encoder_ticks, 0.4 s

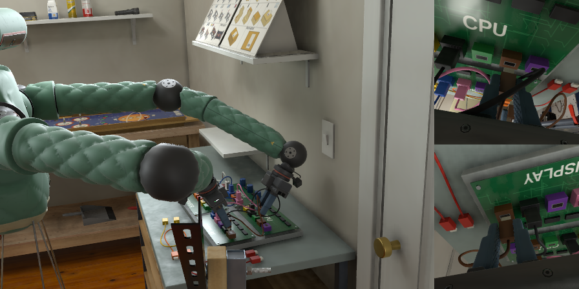R joints 91 53 -111 125 -126 68 -99, 691 -213 86, 40 -1 -92, -1 100 -1, 19. L joints 91 -4 -119 51 -44 91 47, 829 -173 84, -56 -1 -83, 2 -100 0, 19. Torso joints 775. Base. Camera 262 -1561 745, 28 92 -28, 95 -31 -5
3084,2649,784,3466,610,2826,921,19,3085,2004,695,2626,1546,3081,2581,19,775,0,0,2048

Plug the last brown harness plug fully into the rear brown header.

3085,2645,778,3457,608,2818,921,0,3082,2004,694,2627,1545,3078,2581,0,776,0,0,2048
